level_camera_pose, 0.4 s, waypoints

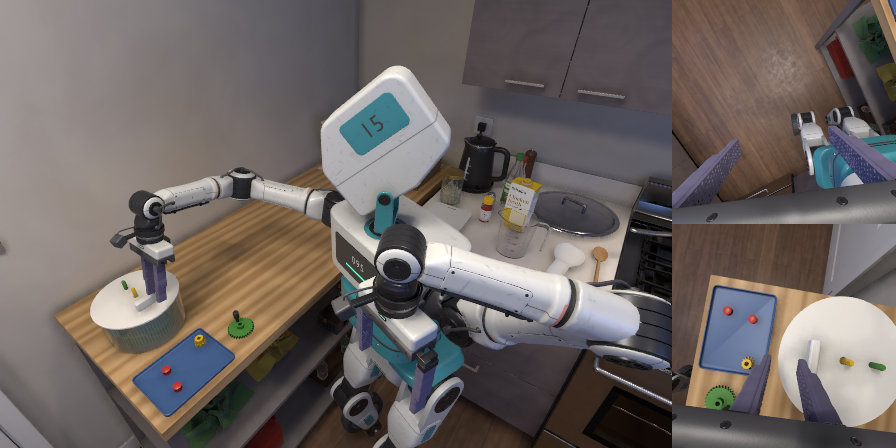R -503 733 738, -13 98 -17, -81 0 59, 37. L 77 578 387, 0 100 0, -53 0 85, 128. Base. Camera 919, -1 57 82, 100 2 0
R374683434487598483419500559037 L519644347500600500447500585128 B500500500

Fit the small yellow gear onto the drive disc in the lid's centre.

R393698429482595474419500558035
